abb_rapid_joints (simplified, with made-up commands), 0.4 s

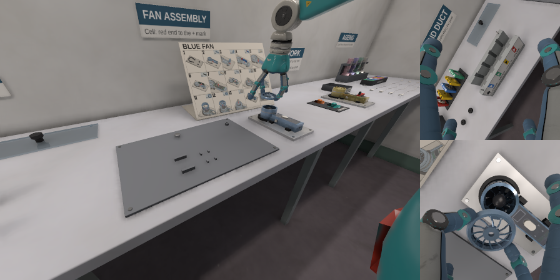R joints 71 90 -87 88 -82 65 25, 452 -559 104, 8 -6 -99, -97 22 -9, 51, tips 0 -30 123, 79 0 120, 0 34 123, -79 0 120. L joints 11 64 62 144 -70 105 -65, 268 372 369, 69 -37 -62, -46 -89 1, 126, tips 0 73 123, 73 0 123, 0 -73 123, -73 0 123. Torso joints 440. Base. Head -38 32. Camera 147 -55 249, 67 -53 -52, -62 -79 0
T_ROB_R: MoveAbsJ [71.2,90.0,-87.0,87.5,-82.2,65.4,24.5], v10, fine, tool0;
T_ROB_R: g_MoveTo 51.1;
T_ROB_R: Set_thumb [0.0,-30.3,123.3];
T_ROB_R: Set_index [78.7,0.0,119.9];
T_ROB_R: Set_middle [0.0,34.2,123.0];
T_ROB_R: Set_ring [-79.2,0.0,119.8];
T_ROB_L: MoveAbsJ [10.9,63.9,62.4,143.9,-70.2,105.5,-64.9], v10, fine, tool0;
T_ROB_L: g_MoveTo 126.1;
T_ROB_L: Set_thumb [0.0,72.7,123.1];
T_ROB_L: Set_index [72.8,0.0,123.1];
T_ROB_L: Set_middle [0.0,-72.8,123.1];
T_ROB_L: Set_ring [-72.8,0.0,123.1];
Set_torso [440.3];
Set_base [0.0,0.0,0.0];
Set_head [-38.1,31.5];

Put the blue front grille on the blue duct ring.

T_ROB_R: MoveAbsJ [67.1,84.4,-87.1,74.6,-75.9,66.8,10.7], v150, fine, tool0;
T_ROB_R: g_MoveTo 36.2;
T_ROB_R: Set_thumb [0.0,-23.1,121.6];
T_ROB_R: Set_index [78.8,0.0,119.8];
T_ROB_R: Set_middle [0.0,23.8,120.9];
T_ROB_R: Set_ring [-79.5,0.0,119.5];
T_ROB_L: MoveAbsJ [10.9,63.9,62.3,143.9,-70.3,105.4,-64.9], v10, fine, tool0;
Set_base [-0.1,0.0,0.0];
